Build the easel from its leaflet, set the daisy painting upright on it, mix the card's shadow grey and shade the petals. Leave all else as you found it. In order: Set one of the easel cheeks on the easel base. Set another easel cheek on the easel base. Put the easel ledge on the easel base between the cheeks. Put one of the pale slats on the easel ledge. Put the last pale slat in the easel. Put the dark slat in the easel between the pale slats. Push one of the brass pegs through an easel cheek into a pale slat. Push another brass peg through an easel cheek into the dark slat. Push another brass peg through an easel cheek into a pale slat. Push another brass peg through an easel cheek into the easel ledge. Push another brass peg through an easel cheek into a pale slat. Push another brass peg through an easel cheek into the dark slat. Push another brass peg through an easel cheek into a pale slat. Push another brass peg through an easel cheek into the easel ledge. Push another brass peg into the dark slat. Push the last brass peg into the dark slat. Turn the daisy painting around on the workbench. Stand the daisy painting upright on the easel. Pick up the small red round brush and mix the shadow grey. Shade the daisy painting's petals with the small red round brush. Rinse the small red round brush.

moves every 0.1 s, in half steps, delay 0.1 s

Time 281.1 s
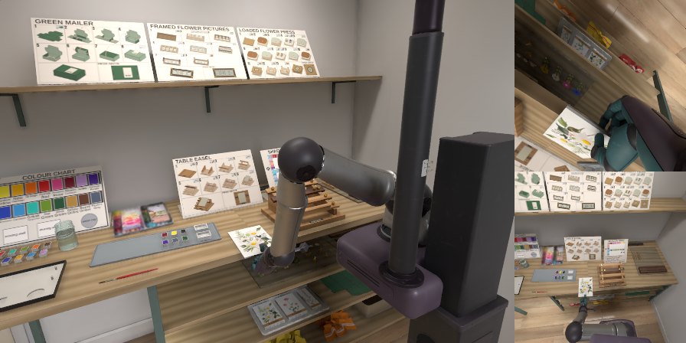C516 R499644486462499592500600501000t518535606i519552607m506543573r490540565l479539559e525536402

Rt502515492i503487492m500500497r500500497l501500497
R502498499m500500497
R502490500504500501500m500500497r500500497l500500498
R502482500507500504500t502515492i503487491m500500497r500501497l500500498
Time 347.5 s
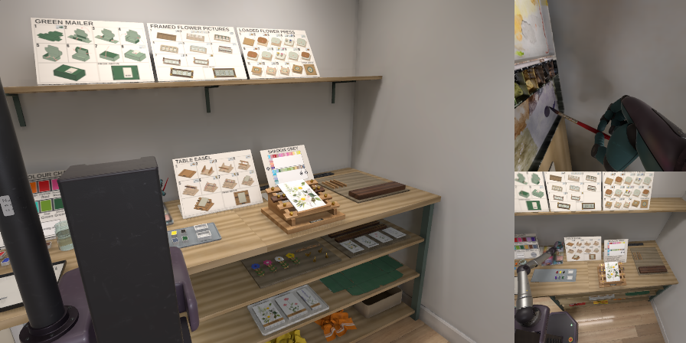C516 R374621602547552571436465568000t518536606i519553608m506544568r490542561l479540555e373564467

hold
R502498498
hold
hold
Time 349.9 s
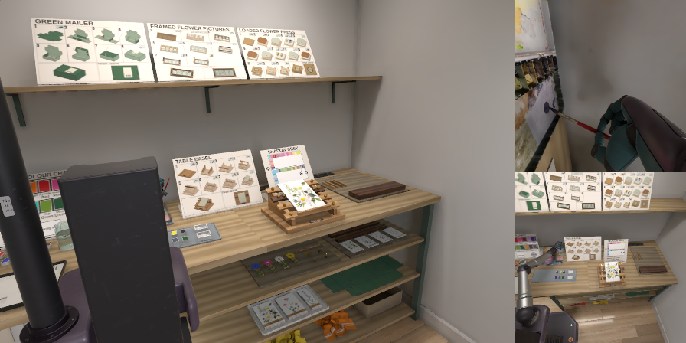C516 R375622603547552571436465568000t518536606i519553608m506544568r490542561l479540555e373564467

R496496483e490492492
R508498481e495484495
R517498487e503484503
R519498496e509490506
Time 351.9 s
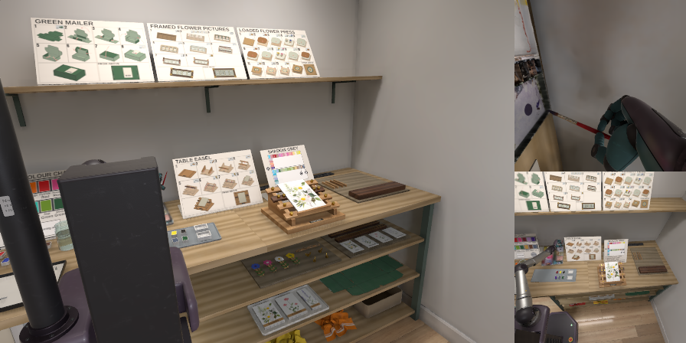C516 R375613601547552571436465568000t518536606i519553608m506544568r490542561l479540555e372557465

R512470474
R520448447e500410471
R530442412e502376453
R533462387e502380443
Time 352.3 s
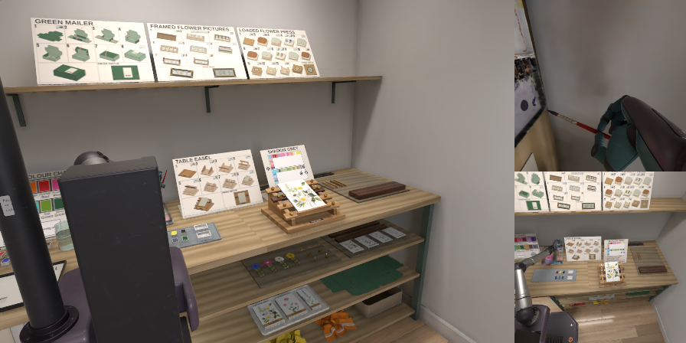C516 R377608596547552571436465568000t518536606i519553608m506544568r490542561l479540555e372550463

R537480373e504390437
R538486367e504402435
R540488367e507412434
R542488368t501503499e508420434
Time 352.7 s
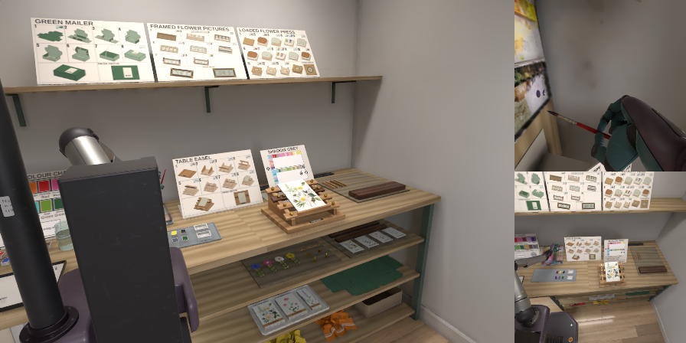C516 R382604578547552572436465568000t518536606i519553608m506544568r490542561l479540555e373530453

R542488368e511428433
R544486368e511434433
R550486376498506502500e513440433
R563486385495514503500e516444438
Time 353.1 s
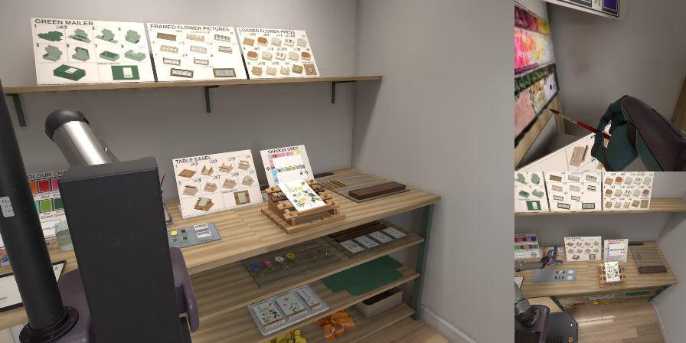C516 R389602553547552572435465568000t518536606i519553608m506544568r490542561l479540555e375517442

R580486399492526507500e517452442
R596486411490536508500e516458446
R606486419490542508500e516464448
R612486422488544510500e517466451
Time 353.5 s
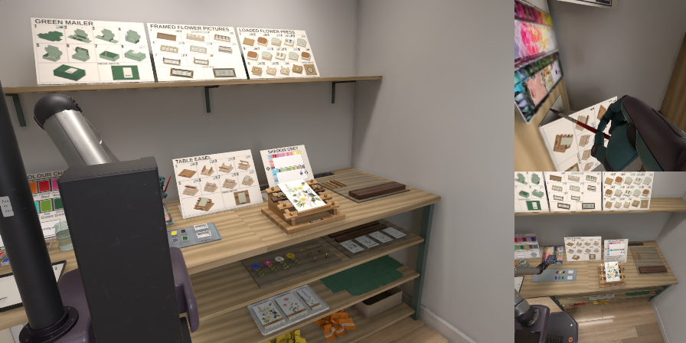C516 R400600537553556564445465576000t518536606i519553608m506544568r490542561l479540555e378508431

R613486423488544510500e519468453
R613484425488544510500e520470455
R611486424488544510500e520474457
R611486424488544510500e521476462
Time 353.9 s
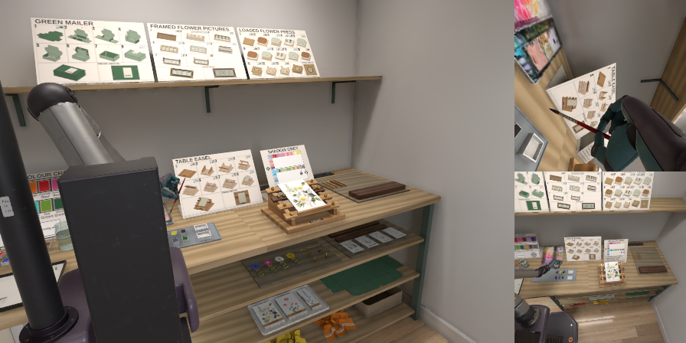C516 R421597521564564543470469590000t518536606i519553608m506544568r490542561l479540555e382502423

R612486422488544510500e520478464
R612486422490544510500
R613486425490544510500
R606488427490542510500
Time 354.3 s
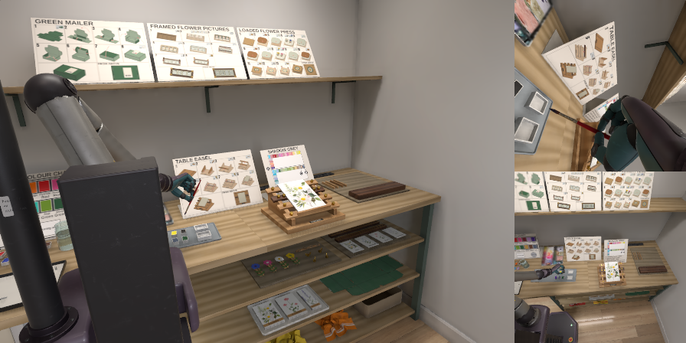C516 R440595507568570522496474597000t518536606i519553608m506544568r490542561l479540555e387497417

R575492449492530507500
R539496474495516503500
hold
hold
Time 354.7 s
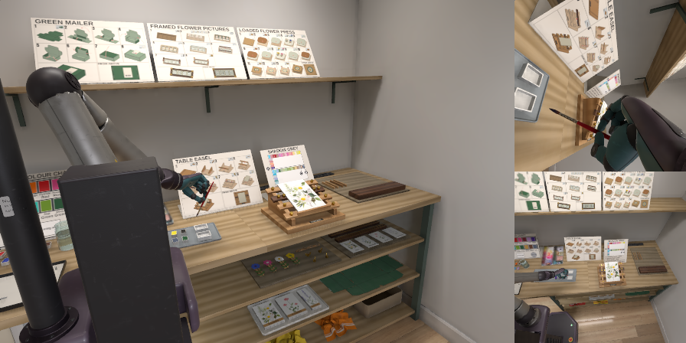C516 R451594499568573508512478597000t518536606i519553608m506544568r490542561l479540555e391494414

hold
R502498498 B500499500
B500492500
B501479500
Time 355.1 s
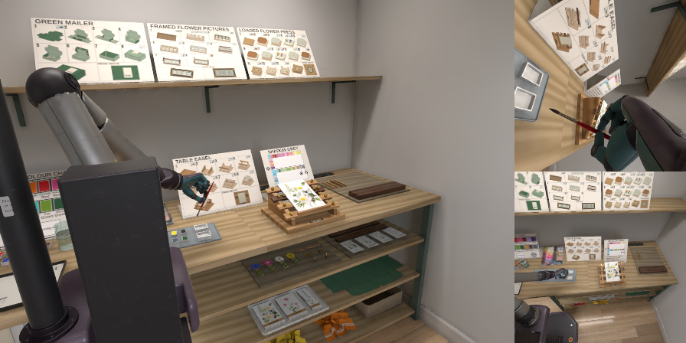C516 R451594499568573507513479597000t518536606i519553608m506544568r490542561l479540555e391494414

B501463500
R510502502 B502451500
B502443501
B502440501
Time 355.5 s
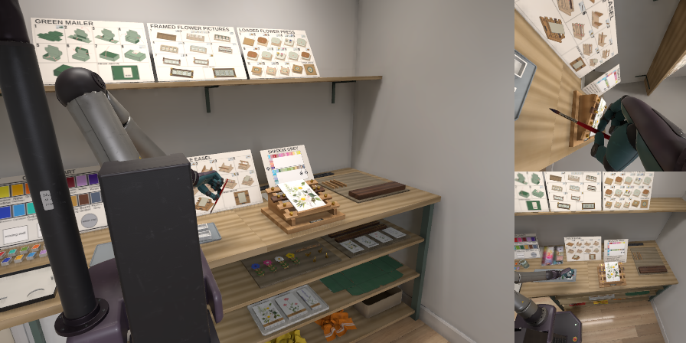C516 R467594506568573507513479597000t518536606i519553608m506544568r490542561l479540555e403494420

B502441500
B502447500
B502458500
B501471500
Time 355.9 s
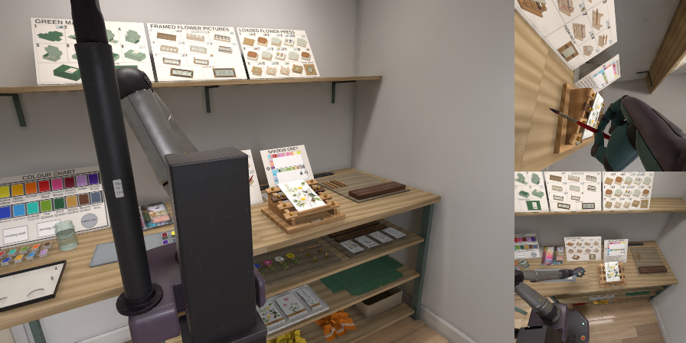C516 R488594516568573507513479597000t518536606i519553608m506544568r490542561l479540555e425494430

B501486500
hold
hold
hold
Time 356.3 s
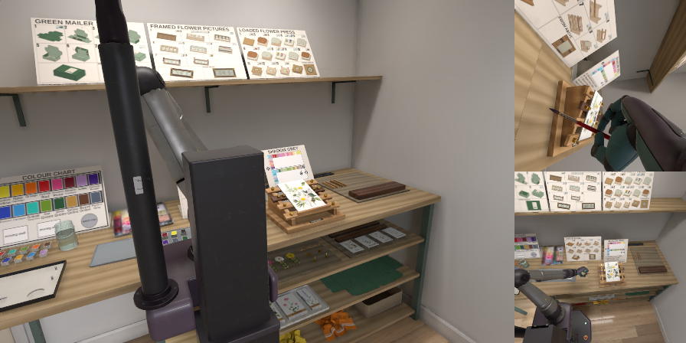C516 R493594518568573507513479597000t518536606i519553608m506544568r490542561l479540555e432494433

hold
hold
R545496510501514506500
R586490519500528510500
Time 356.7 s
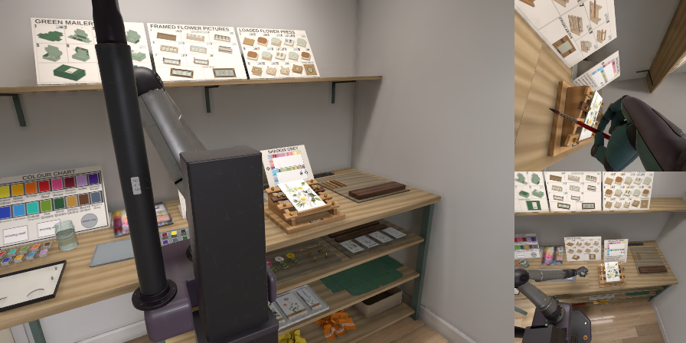C516 R493594518568573507513479597000t518536606i519553608m506544568r490542561l479540555e432494433

R621486527499538514500
R629486529499542514500
R629486529501542515500
R629486527501542515500
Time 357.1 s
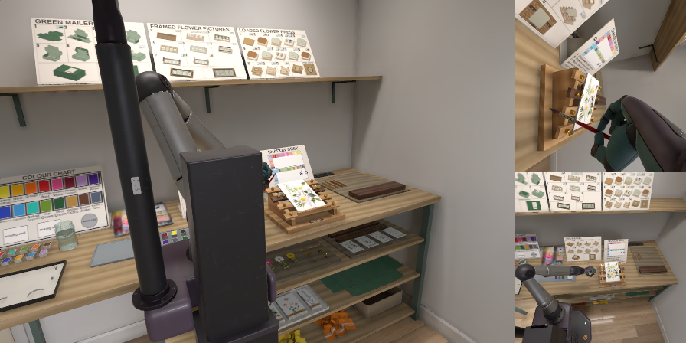C516 R512592522562578492536481592000t518536606i519553608m506544568r490542561l479540555e434496444

R629486527501542515500
R631484527499542514500
R631484527499542514500
R630486525499540514500
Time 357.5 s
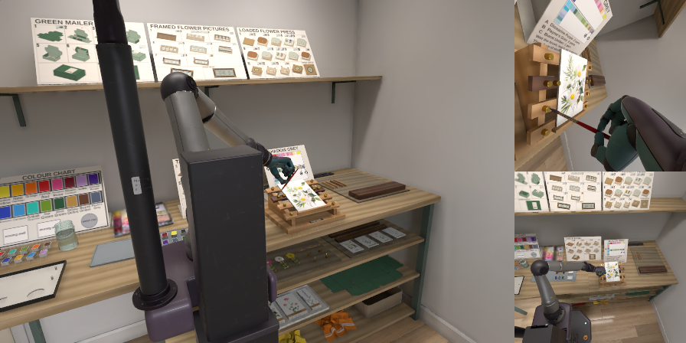C516 R534590527551583477559486580000t518536606i519553608m506544568r490542561l479540555e448497457

R630486525501540515500
R626490524501540515500t499502499r500500499l500500499
R605502526501534513500
R576520525500526508500
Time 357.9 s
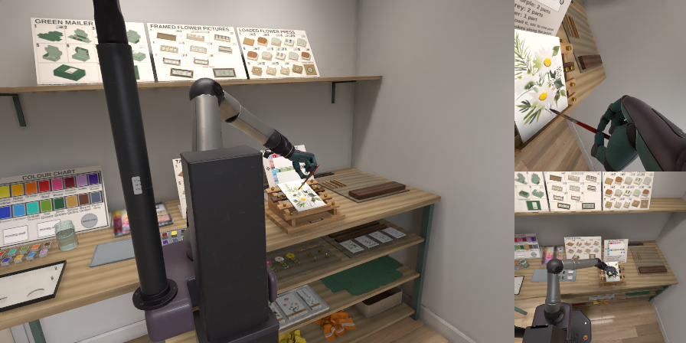C516 R555589531537587466577492563000t518536606i519553608m506544568r490541560l479540555e464501468

R539544525501516504500
R511558523
R497548514
hold
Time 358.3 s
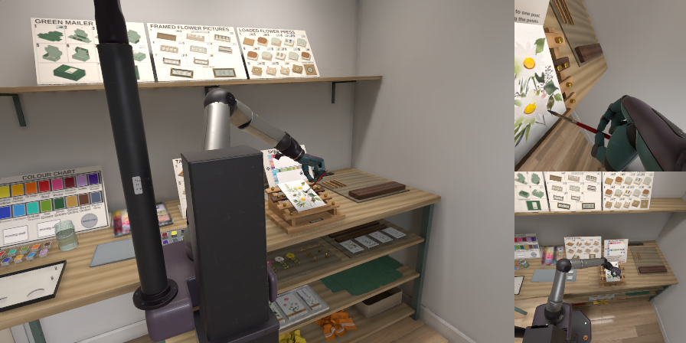C516 R562596536530588463583495555000t517536606i519553608m506544568r490541560l478540554e472509478

hold
hold
R500498498
hold
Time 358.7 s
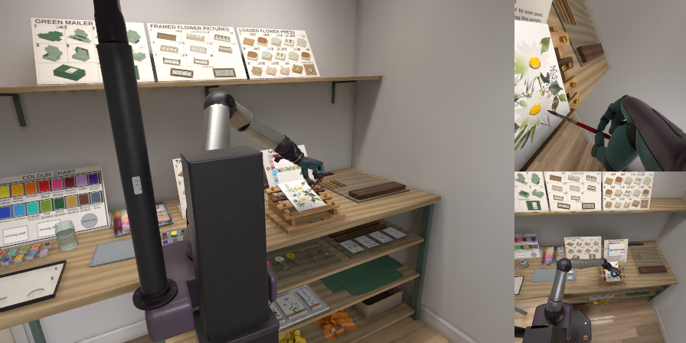C516 R561598536531588463583494555000t517536606i519553608m506544568r490541560l478540554e472510480

hold
R498498498
R497498497
hold
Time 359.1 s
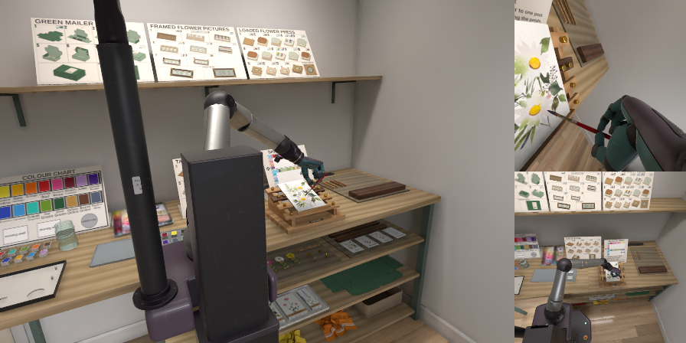C516 R562598536531588463583494555000t517536606i519553608m506544568r490541560l478540554e472510480

hold
hold
R495514497
R493528496502498502500
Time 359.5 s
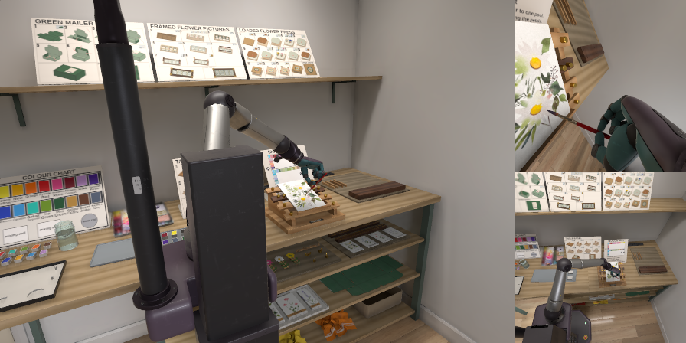C516 R561598536531588463583494555000t517536606i519553608m506544568r490541560l478540554e472510480

R498538491
R510534484
R515526477
R517516477
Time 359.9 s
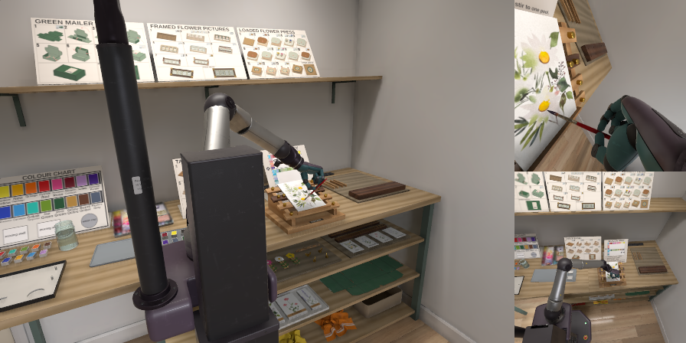C516 R561604535530588464583495556000t517536606i519553608m506544568r490541560l478540554e472512481

R515510477
R513506478
R505494487
R496482499
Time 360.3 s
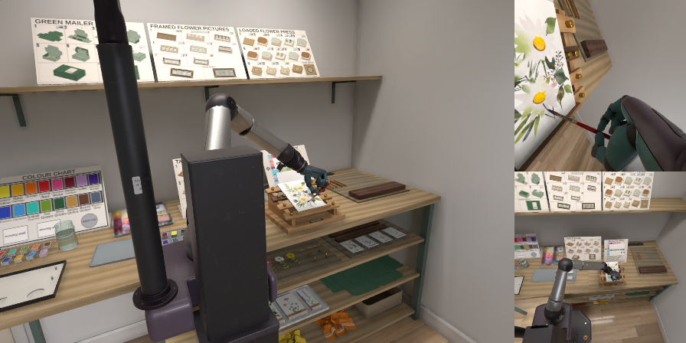C516 R564606531530588464583495556000t517536606i519553608m506544568r490541560l478540554e473512481

R485474523e501494494
R477476538
R488494528
R505512505
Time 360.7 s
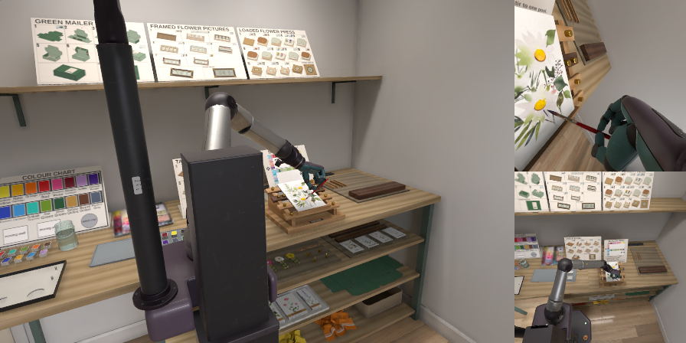C516 R562603535530588464583495556000t517536606i519553608m506544568r490541560l478540554e473511480

R520520486
R527516479
R529510480
R527506481
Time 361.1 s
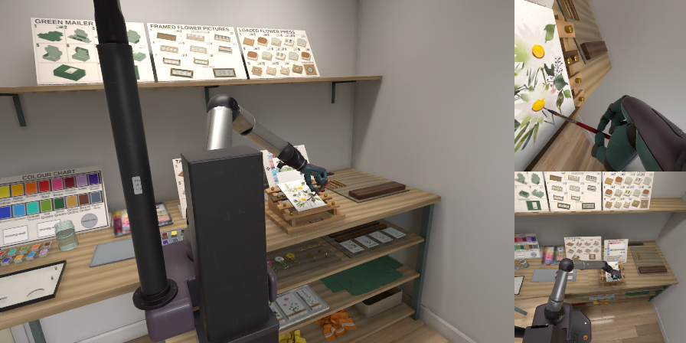C516 R565606534530588464583495556000t517536606i519553608m506544568r490541560l478540554e474513482

R516494491
R502482500
R485476513
R473480519
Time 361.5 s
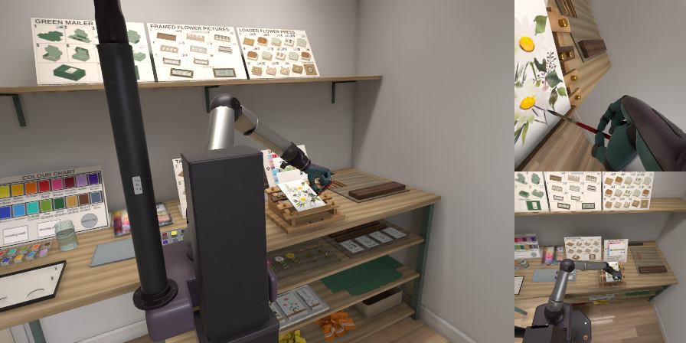C516 R567605533530588464583495556000t517536606i519553608m506544568r490541560l478540554e476513482

R466484523
R468488522
R483500511
R503514497
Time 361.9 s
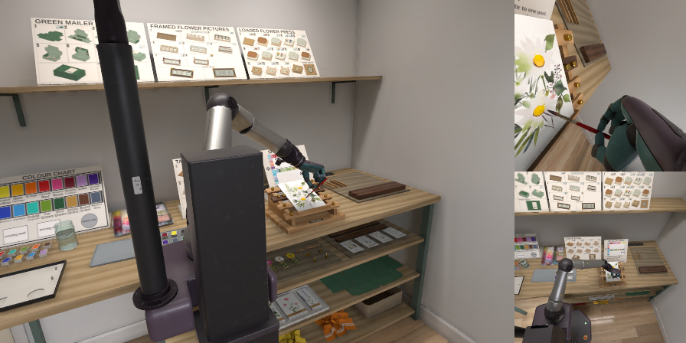C516 R562602537530588464583495556000t517536606i519553608m506544568r490541560l478540554e473512481

R519518490
R523512489
R522506493
R517502496
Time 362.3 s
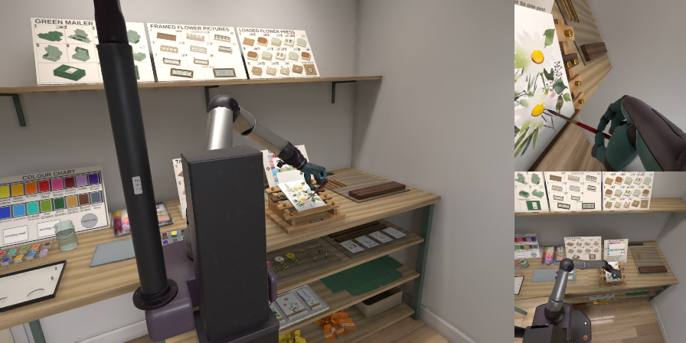C516 R565605536530588464583495556000t517536606i519553608m506544568r490541560l478540554e474513482

R510490500
R499478506
R477474511
R462482514
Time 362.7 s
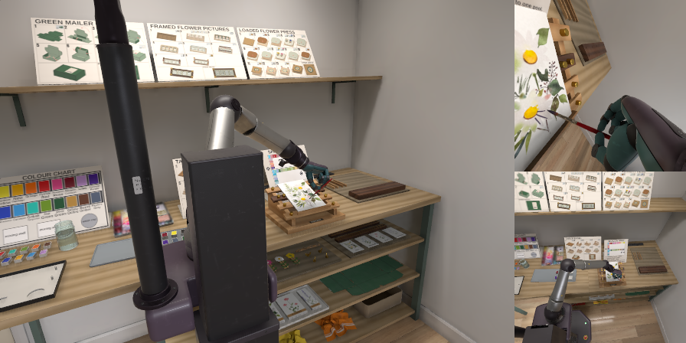C516 R566603537530588464583495556000t517536606i519553608m506544568r490541560l478540554e476513482

R472500506
R497514497
R518516494
R527510498
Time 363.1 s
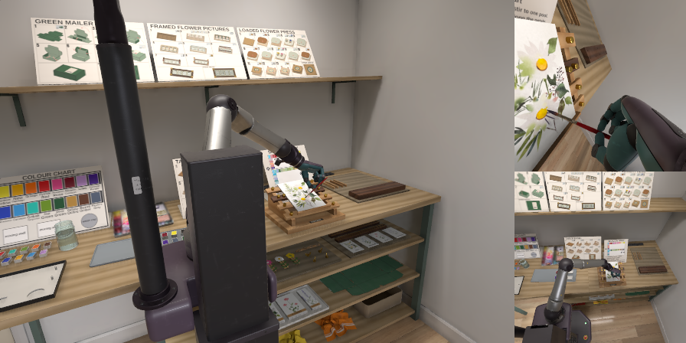C516 R562603538530588464583495556000t517536606i519553608m506544568r490541560l478540554e473513482

R528504502
R524500503
R508498500
R491496496
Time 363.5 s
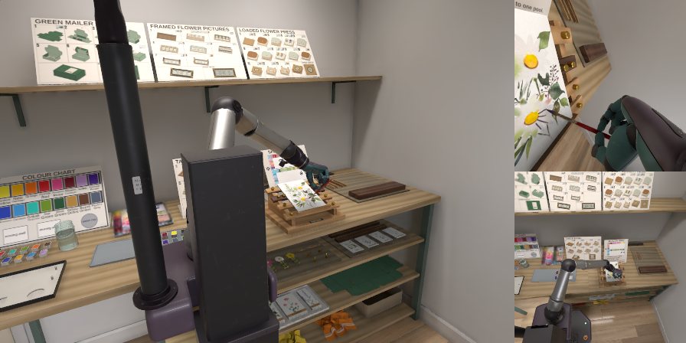C516 R567605539530588464583495556000t517536606i519553608m506544568r490541560l478540554e476515484

R477496493
R476496490
R489498493
R508500500
